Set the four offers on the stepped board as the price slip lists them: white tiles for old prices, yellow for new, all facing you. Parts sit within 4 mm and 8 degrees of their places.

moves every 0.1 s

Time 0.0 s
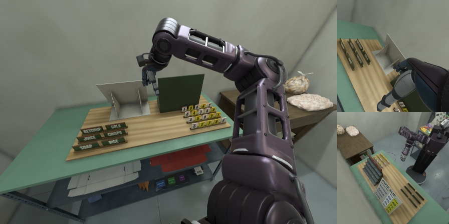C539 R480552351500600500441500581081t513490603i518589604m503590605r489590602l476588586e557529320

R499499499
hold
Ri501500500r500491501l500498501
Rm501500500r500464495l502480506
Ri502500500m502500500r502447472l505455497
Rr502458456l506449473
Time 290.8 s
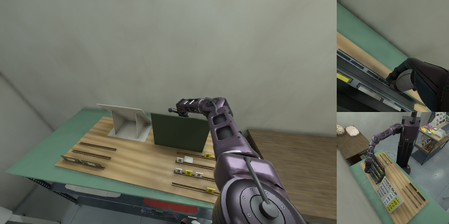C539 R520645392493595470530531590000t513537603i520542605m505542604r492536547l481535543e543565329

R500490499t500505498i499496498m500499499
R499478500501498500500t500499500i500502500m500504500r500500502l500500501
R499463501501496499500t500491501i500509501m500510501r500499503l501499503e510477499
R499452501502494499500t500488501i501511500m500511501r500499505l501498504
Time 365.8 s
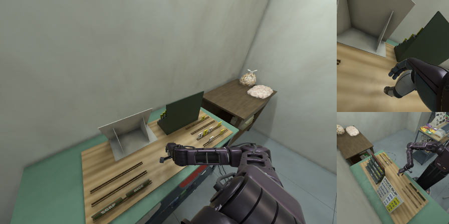C539 R498649334483598507482490598026t513520605i520558606m505559605r492533555l482533550e575596301

R518493457504467490500
R517494466503472491500
R508497476503479493500
R499500485503486494500
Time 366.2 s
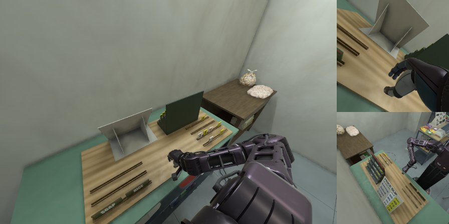C539 R503647322492599508449489585026t513520605i520558606m505559605r492533555l482533550e583582301

R495501492502492497500
hold
hold
hold
hold
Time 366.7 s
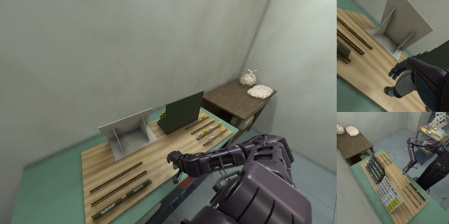C539 R503647321494599509445489583026t513520605i520558606m505559605r492533555l482533550e583583301

hold
B500498500
B500492500
B500484500
B500476500
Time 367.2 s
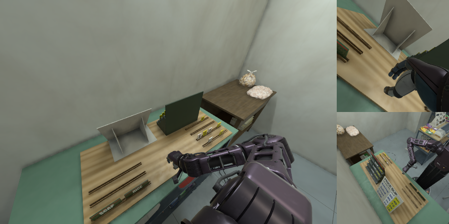C538 R503647321494599509445489583026t513520605i520558606m505559605r492533555l482533550e585583302

B500468500
B500460500
B500454500
B500449500
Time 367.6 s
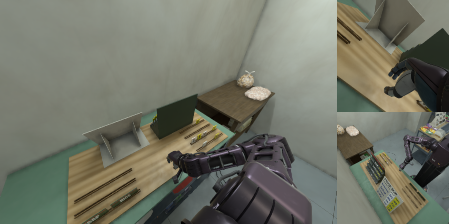C539 R503647321494599509445489583026t513520605i520558606m505559605r492533555l482533550e583583301

B500447500
B500443500
B500442500
B500441500
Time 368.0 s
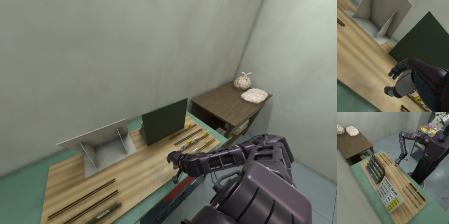C539 R503647321494599509445489583026t513520605i520558606m505559605r492533555l482533550e583583301

B500443500
B500445500
B500449500
B500455500
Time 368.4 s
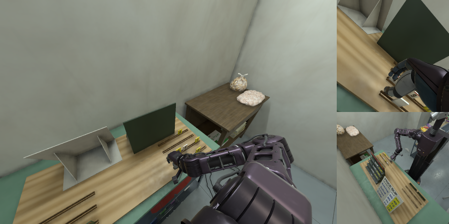C539 R502647321493599508445489583026t513520605i520558606m505559605r492533555l482533550e582583301

B500461500
B500467500
B500474500
B500482500
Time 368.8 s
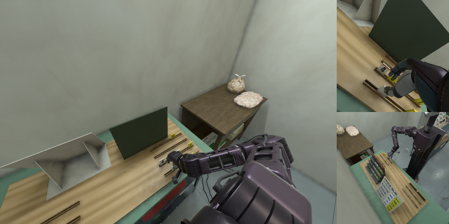C539 R502647321493599508445489583026t513520605i520558606m505559605r492533555l482533550e582583301

B500491500
hold
R498499498
hold
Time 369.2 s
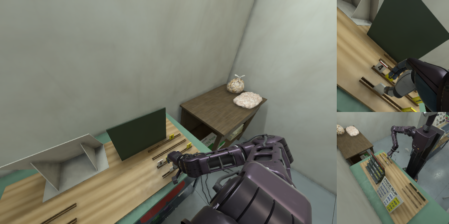C539 R503647321494599509445489583026t513520605i520558606m505559605r492533555l482533550e583583301

hold
R501501501t500502500i500498500m500499500
R502505501t500503499i500497499
R503511501t500508498i499495499m500497499r500501499l500500499
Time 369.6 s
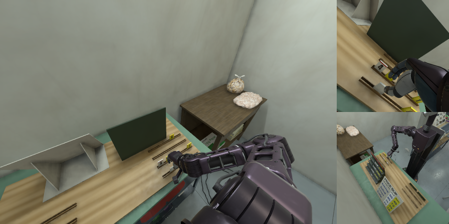C539 R503647321493599509445489583024t513521605i520557606m505558605r492533555l482533550e583583301

R503520501500500499500t500502500i500498500m500499500r500501500l501500500
R502525501t500504499i500498499m500498499r500500499l500500499
R501523500t500507498i500496499m500496499r500500498l501500498
R499517499t500499500i500500501m500500501r500500501l500500501
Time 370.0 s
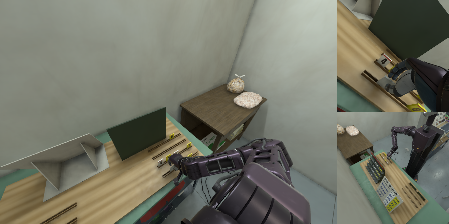C539 R504656322494599508444490583014t513528603i520553604m505555604r492534554l482533549e582587299

R499509499t500501500i500499500m500499500r500500501l500500501
Rt500495502i500502501m500501501
Ri500502500m500499500
Rt500502501i500496500m500496500
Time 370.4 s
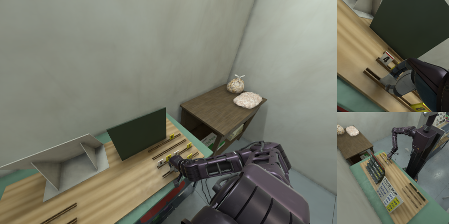C539 R504659322494599509445490583017t513525604i520554605m505555605r492534555l482533550e582589298

Rt500505500i500495500m500495500
Rt500505500i500495500m500496500
Rt500505500i500495500m500495500
Rt500504500i500495500m500495500
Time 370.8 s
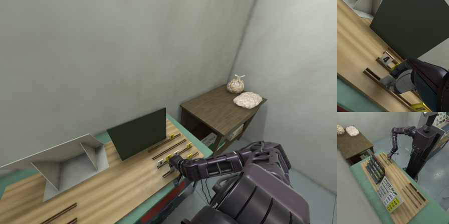C539 R504659322494599509445490583004t513531605i520547605m505548605r492534555l482533550e582589298

Rt500505500i500495500m500495500
Rt500502500i500497500m500495500
Rt500502499m500499500
Rt500507497i499496498m500498498
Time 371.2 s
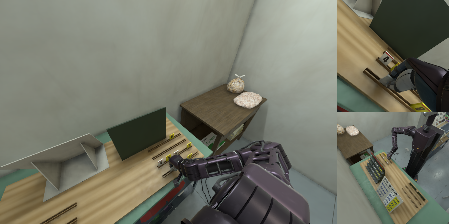C539 R504658322494599509445490583001t513531605i521545606m506545606r492534555l482533550e582589298

Rt501512496i498495498m499497498r500500497l501500498
R499499500
R499494500i498494498l501500498
R499487500m500496498r500500498l500500498
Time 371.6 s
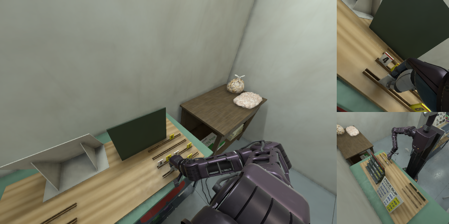C539 R504657322494599508445490583000t513533604i520545606m505546605r492534552l483533547e582588298

R499478500t501509497r500500498
R499471500
R498468501r500500498l500501498
R497468502
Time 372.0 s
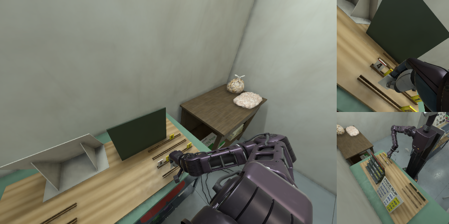C539 R504648322494599509445490583000t512533604i520545606m505546605r492534550l482533546e583582301

R496475504
R495482505r500501498l500501498
R496491504
hold
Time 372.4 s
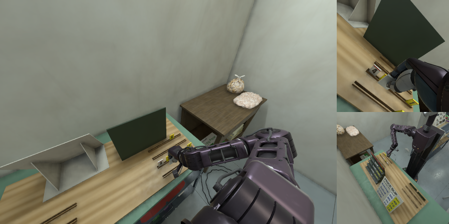C539 R503640324494599508445490583000t512533604i520545606m505546605r492535548l482535543e583578303

hold
Rr499501499
hold
hold
hold
R499501499
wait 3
B500500501
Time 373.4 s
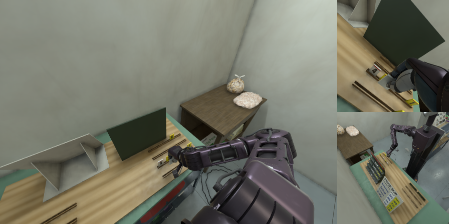C539 R503640324494599509445490583000t512533604i520545606m505546605r491535547l482535543e583578303

B499497507
B497491519
B496484532
R501500501 B495479545
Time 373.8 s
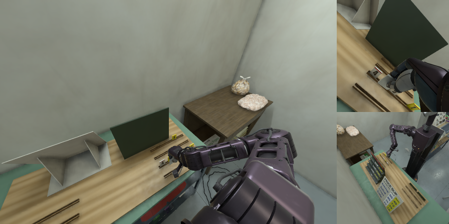C539 R504640324494599509445490583000t512533604i520545606m505546605r491535547l482535543e584578303

B493474556
B492470565
B492467571
B492465574
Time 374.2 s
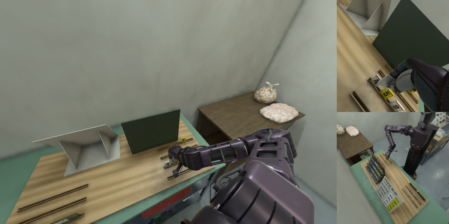C539 R503640324494599509445490583000t512533604i520545606m505546605r491535547l482535543e583578303

B492465575
B492465575
B492467570
B492471562
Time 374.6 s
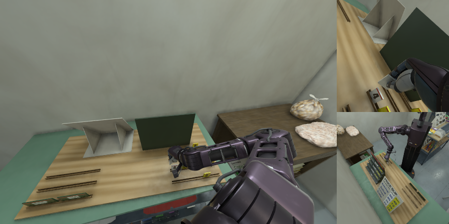C539 R503640324494599509445490583000t512533604i520545606m505546605r491535547l482535543e583578303

B493475554
B495480543
B496485531
B498492517
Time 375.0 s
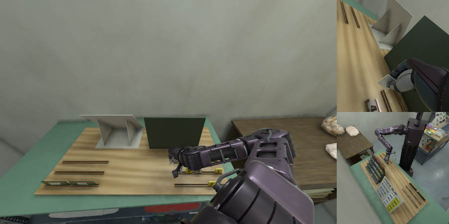C539 R503640324494599509445490583000t512533604i520545606m505546605r491535547l482535543e583578304

hold
hold
hold
hold
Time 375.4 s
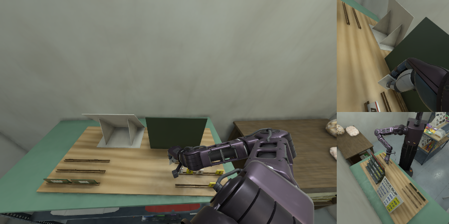C539 R503640324494599509444490583000t512533604i520545606m505546605r491535547l482535543e583578303

hold
R502492500497499501500
R505483501493497502500
R511474503486494506500
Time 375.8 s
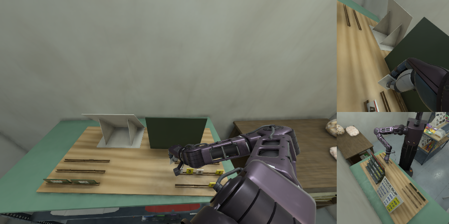C539 R504639324493600506444491582000t512533604i520545606m505546605r491535547l482535543e584572304

R517468506480493510500
R521458511477494517500
R520448515479497523500
R515445518488502527500
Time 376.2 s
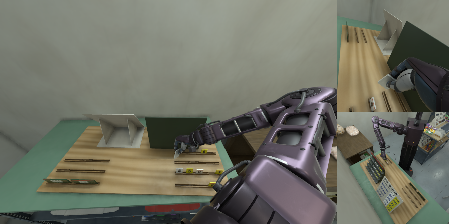C539 R511622327474594477437502578000t512533604i519545606m505546605r491535547l482535543e584537302

R509447519498506528500
R504454519505509525500
R501462517509509521500
R497468517511509518500
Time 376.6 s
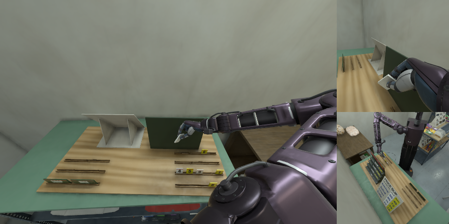C539 R512603335443580484448480583000t512533604i519545606m505546605r491535547l482535543e592536290

R495471516511509515500
R495475517511509512500
R495478517510509509500
R495480518510508507500
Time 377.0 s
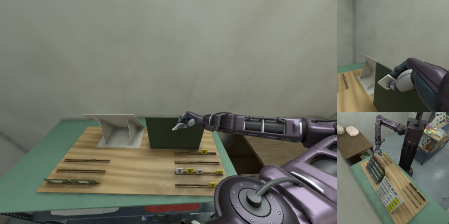C539 R511593342429570502463460584000t512533604i519545606m505546605r491535547l482535543e599551282

R495480518510509507500
R496481529508512504500
R497482544505517499500
R501490557496520492500
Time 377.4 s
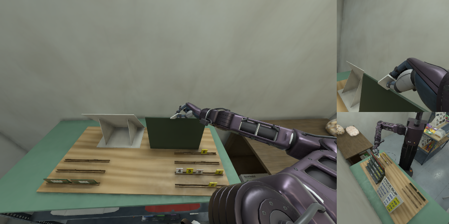C539 R510586354428566520478450584000t512533604i519545606m505546605r491535547l482535543e598566283

R505503562486521486500
R506518558478518482500
R505529552474514480500
R503538545472511480500
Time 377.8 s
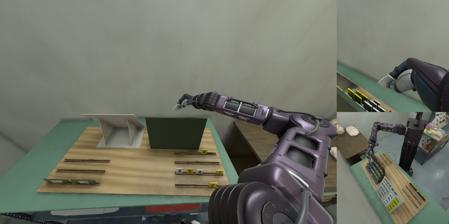C539 R513592376449584516492476597000t512533604i519545606m505546605r491535547l482535543e588558301

R501547539472509479500
R497555533474507479500
R493560526478505480500e439492543
R491564519482503481500e436499538
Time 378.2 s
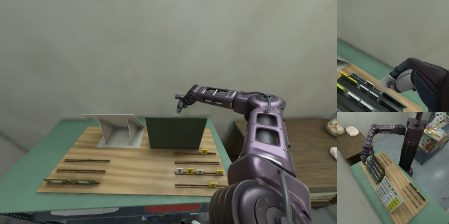C539 R514613388474596487499513599000t512533604i519545606m505546605r491535547l482535543e568554319

R489565513486502482500
R489562507489501485500
R489556503492501488500
R491545501495500492500
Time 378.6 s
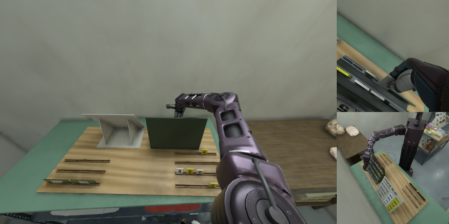C539 R511637392493596472505529596000t512533604i519545606m505546605r491535547l482535543e546561329

R494533499498500495500i500495498m499495497r500501500
R497520498499500498500
hold
hold
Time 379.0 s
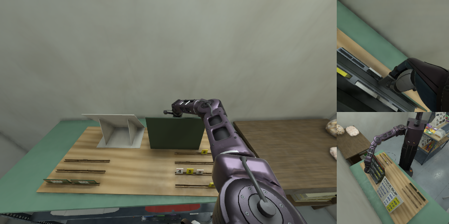C539 R509646392497595469506531595000t512533605i521545606m504545605r491536547l482535543e539567330

hold
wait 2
R500499498
R500498498
hold
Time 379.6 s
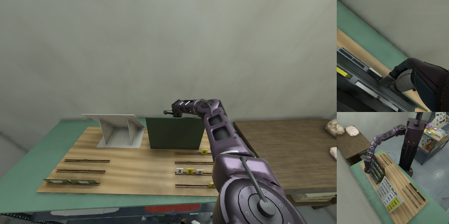C539 R509646392497595469506531595000t512533605i521544606m504545605r491536547l482535543e539567330

hold
R500499498
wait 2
R500500501
R499500503
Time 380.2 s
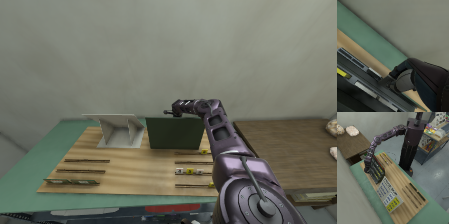C539 R509646393497595469506531595000t512533605i521544606m504545605r491536547l482535543e539567330

R499501504
R499501504500500499500
R499501504
R499500503
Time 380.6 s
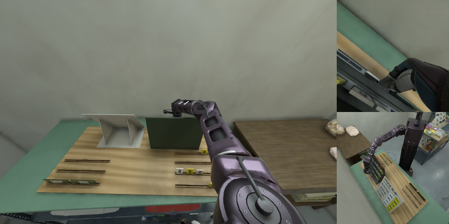C539 R509647395498595469507531595000t512533605i521544606m504545605r491536547l482535543e535569330

R499501500i498494498m500496498
R500502499
R500503498
R500504498
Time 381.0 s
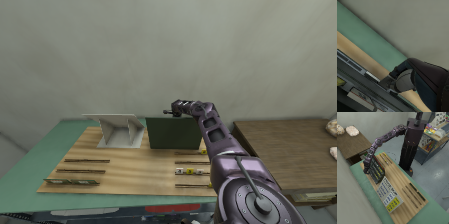C539 R509648395498595469507531595000t512533605i520544606m505546605r491536547l482535543e534571330

R500504498
R500502497
R499501494
R499500493
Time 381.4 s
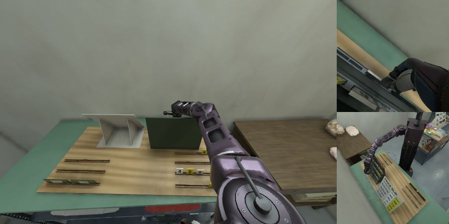C539 R509649394498595469507531595000t512533605i520544606m505546605r491536547l482535543e534571330

R500500492
R501501493
R500502493
R499502494
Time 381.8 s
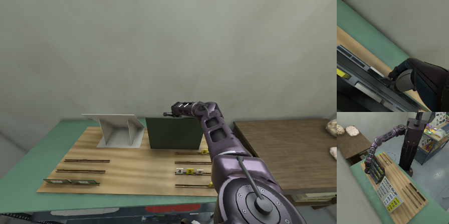C539 R509650392498595469507531595000t512532605i520544606m504545604r491536547l482535543e536570329

hold
hold
Rm500497499
Rt500505499i499497499m500499500
Rt500499500i500501500m500501500
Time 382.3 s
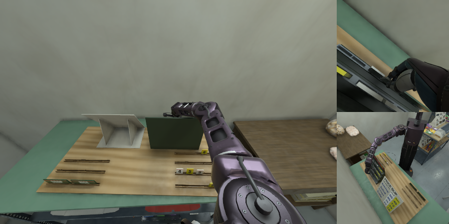C539 R509651392498595469507531595001t512532605i520545606m505546605r491536547l482535543e537570329

Rt500498500i500502500m500502500
Rt500496500i500504500m500504500
R500499498t500493499i500511500m500508500r500499502l500500501
Rt500495499i500508499m500505500r500498503l500499503
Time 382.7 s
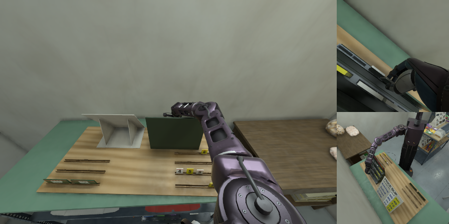C539 R509651392498595469507531595010t512527605i520550606m505550605r491536548l482535543e537570330

Ri500504499r500498506l501498503
Rm501501500l501499504
R500493499t500501500r500500503l500500503
R500484499r500500502e504487502
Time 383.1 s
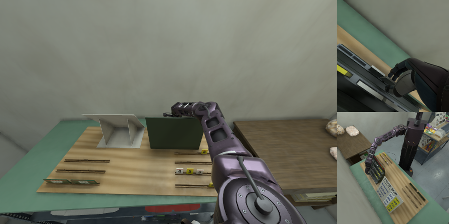C539 R509650392498595469507531595017t512524604i520554605m505553605r491534553l482533548e537570330

R500470500501499500500r500500502l500500501
R500456501500497500500l500500501
R501445502500494501500
R502436503500490501500l501500501
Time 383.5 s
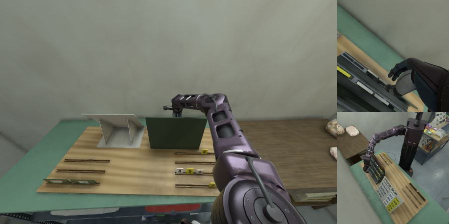C539 R509635393499595469503531595016t512525604i520554605m506554605r491534555l481533549e542560330

R503431501501487501500
R503429497502484501500e523470492
R502432488502480502500e527472489
R502434478503476503500e533476486
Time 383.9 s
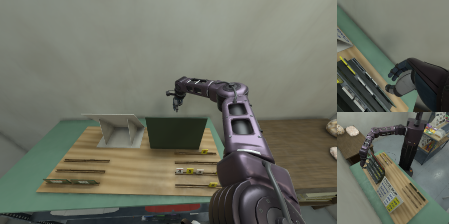C539 R511608392503596472482528594016t512525604i520554605m506554605r491534555l482533550e552548327

R503442465503472503500
R504453451504468504500
R504467441504465505500
R504481435503463506500
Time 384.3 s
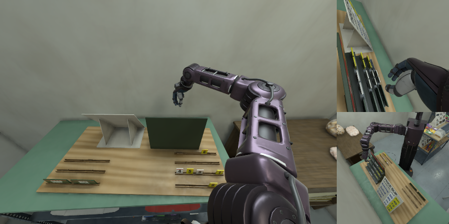C539 R512589376508598480445521581016t512525604i520554605m506554605r491534555l482533550e569546318

R504495435502463505500
R504505437501462505500t500499500i499501500m500501500
R505515442499462504500
R506523447498462503500
